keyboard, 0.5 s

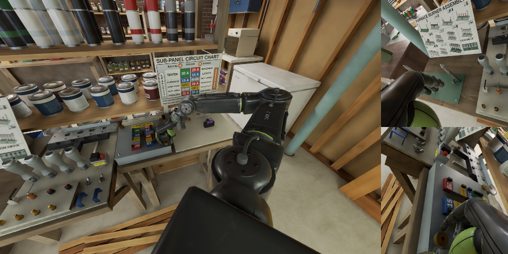R -116 449 425, -1 100 0, -100 -1 3, 15, tips 14 27 124, 17 69 125, 6 44 70, -10 41 62, -22 41 56. L -551 214 60, 0 100 0, 88 0 -48, 96, tips 15 12 123, 21 -106 124, 4 -106 125, -13 -107 122, -28 -104 102. Base. Head -61 40. Camera 1360, 0 64 77, 100 0 0

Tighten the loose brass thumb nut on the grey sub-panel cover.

R> x15 thumb 0 18 -1 index 3 -18 -3
